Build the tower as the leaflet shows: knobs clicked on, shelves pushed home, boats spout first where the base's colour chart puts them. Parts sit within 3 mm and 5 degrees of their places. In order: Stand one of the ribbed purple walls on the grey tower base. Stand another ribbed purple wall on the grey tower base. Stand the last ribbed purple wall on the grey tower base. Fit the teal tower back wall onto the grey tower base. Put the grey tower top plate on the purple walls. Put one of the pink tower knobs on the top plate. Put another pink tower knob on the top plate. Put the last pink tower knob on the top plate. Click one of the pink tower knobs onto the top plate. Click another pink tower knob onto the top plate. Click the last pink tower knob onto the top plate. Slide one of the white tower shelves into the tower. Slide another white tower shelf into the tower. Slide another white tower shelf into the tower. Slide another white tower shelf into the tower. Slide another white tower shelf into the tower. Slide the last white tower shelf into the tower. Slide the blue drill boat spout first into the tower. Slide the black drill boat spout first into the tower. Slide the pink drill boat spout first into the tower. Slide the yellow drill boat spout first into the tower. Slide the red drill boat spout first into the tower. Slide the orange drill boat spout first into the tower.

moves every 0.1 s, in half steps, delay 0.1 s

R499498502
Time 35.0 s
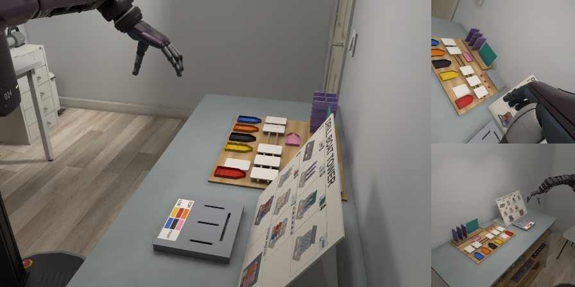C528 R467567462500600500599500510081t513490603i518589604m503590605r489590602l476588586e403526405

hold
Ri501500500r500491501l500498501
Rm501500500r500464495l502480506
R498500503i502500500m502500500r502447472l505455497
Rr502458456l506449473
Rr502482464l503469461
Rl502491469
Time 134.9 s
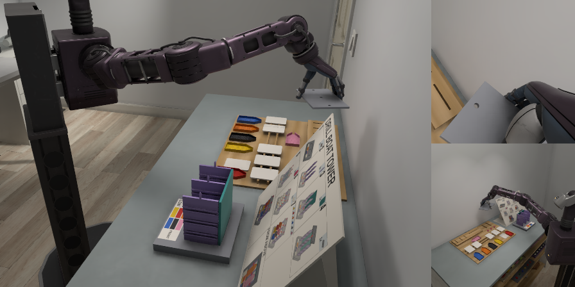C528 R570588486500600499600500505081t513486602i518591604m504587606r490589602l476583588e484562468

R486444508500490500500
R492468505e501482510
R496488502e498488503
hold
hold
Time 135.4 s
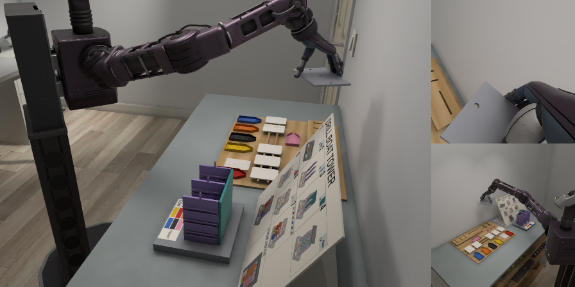C528 R567576488500600498599500512081t512485602i518591604m504587606r490589602l476583588e484557470

hold
B501502494
B502505483
B504509469
B505512458
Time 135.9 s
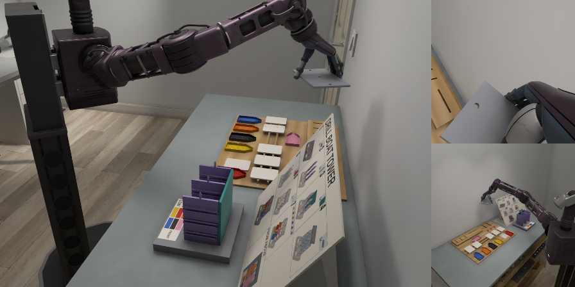C528 R566577485500600498599500510081t512486602i518591604m504587606r490589602l476583588e482557469

B507516447
B509518438
B510520431
B510522426
B511523423
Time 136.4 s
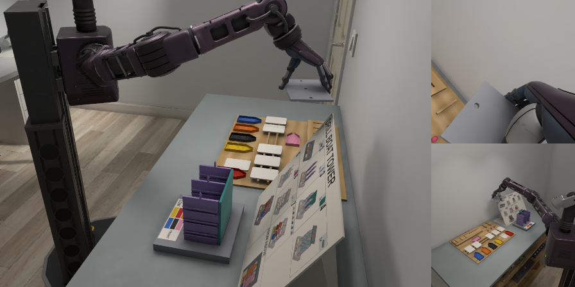C528 R552576459500600498599500490081t512486602i518591604m504587606r490589602l476583588e466557461

B511523421
B511522424
B511521427
B510519432
B508517439
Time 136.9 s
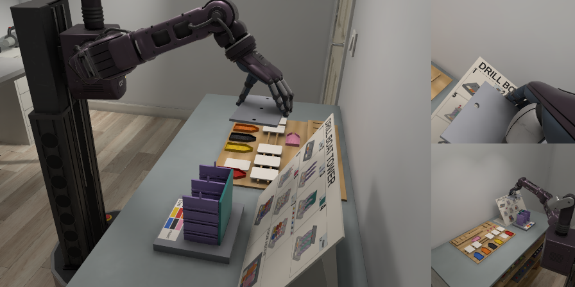C528 R523576430500600499593500462081t512486602i518591604m504587606r490589602l476583588e442557455

B507515448
B506512459
B504509470
R501500503499500502500 B502505482
Rt500515504m500499500r501498500
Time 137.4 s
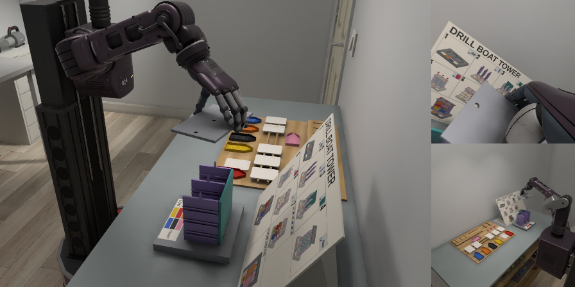C528 R502576415499600499584500446081t512486602i518591604m504587606r490589602l476583588e426557455

hold
R499498502
hold
hold
R498524515500492500500
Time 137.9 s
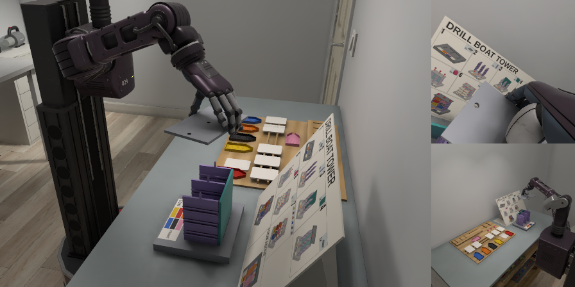C528 R500577414499600498584500446081t512486602i518591603m504588605r490589602l476583588e425557455

R494552525499486502500
R492572533497480501500i499494502m500498500r500496501
R493576535498478499500
R494568534500480500500
R495556527500484500500
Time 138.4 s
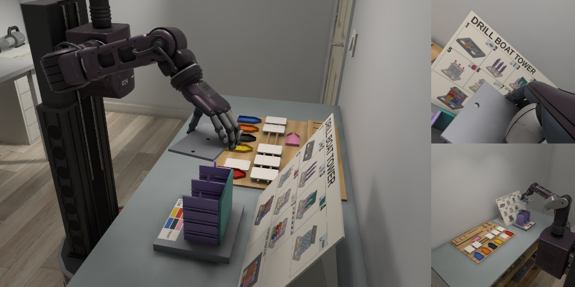C528 R499590420498600497590500457081t512486602i517591603m504588605r490589602l476583588e418565451

R496558526499484502500
R495564527499482502500
R494562525500482500500
R495548520500486500500
R497526512500492500500
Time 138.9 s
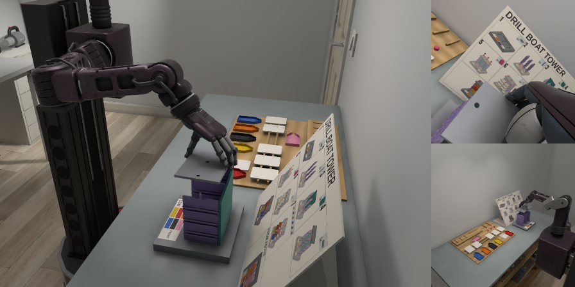C528 R498606427498600496596500472081t513486602i517591603m504588605r490589602l476583588e412572449

R500508507
hold
R499498502
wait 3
R500496500
hold
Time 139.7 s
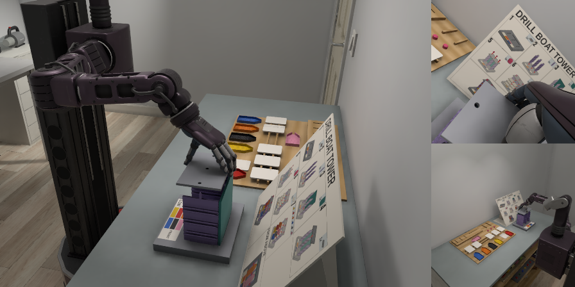C528 R498610428498600496597500475081t513486602i517591603m504588605r490589602l476583588e411573449

hold
hold
R501500503496500500500
R503504502491502499500
R504506500491502499500t499515504i501494502r499497501
R502506501
